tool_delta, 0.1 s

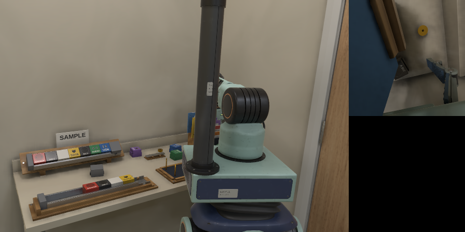R 239 490 1509, 1 100 1, -55 0 84, 112. Base. Camera 1349, 1 23 97, 100 -4 0

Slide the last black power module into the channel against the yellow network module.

R500500497500500500471 B500500500
